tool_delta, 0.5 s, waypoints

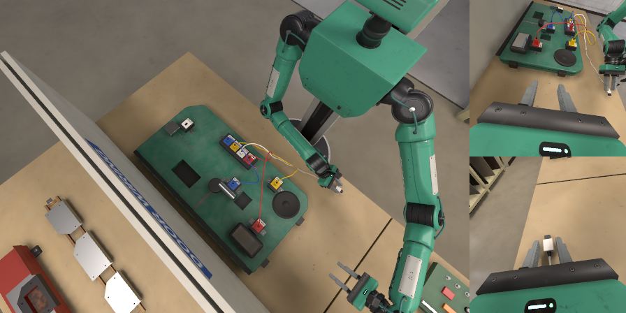R 516 1118 229, 67 59 -45, -55 0 -83, 34. L 379 935 -124, -59 56 58, 69 -1 72, 42. Base. Camera 1145, 0 94 33, 100 0 0

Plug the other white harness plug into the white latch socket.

R492500509500500500500 L500500500 B500500500
